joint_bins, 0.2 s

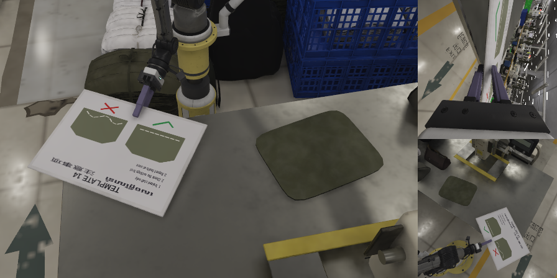R joints 37 -16 91 107 -4 -68 90, 303 -210 26, 76 -50 -41, 35 -22 91, 18. Camera 1122 -124 884, -62 9 -78, 18 98 -3

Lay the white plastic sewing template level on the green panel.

127 134 124 135 129 101 127 30
